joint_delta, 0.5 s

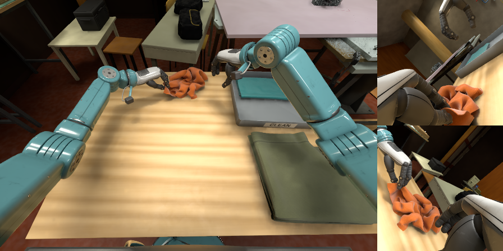R joints 66 26 -39 99 41 -75 17, 645 -113 876, 17 9 -98, 87 46 19, 45, tips 15 17 124, 21 77 125, 4 77 125. L joints 62 15 -26 54 90 -52 -67, 711 99 785, 29 -47 -83, -45 71 -55, 0, tips 15 -39 126, 21 -53 126, 5 -50 127. Torso joints 177. Base. Head 0 55. Camera 199 0 1218, 57 0 -82, 0 -100 0

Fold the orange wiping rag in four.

R462445480394477684420510t500494500i500505500m500505500 L500500500501500500501500t504462480i497524487m500514492 B500500500 E500500
